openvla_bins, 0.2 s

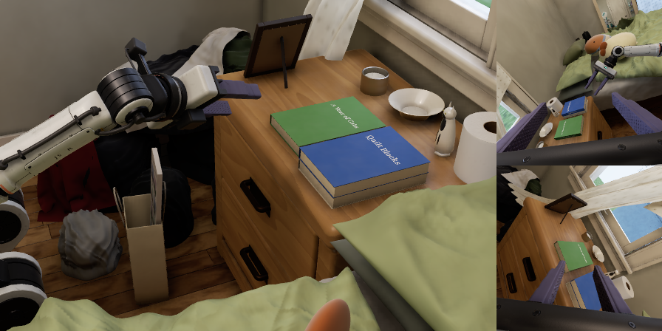R -17 -109 1104, 58 -6 81, 75 -36 -56, 56. L -242 -454 1216, 63 65 -42, -77 60 -22, 128. Camera 717, 1 -82 -58

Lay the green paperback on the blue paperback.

147 117 155 110 128 113 111 128 128 128 128 128 128 255
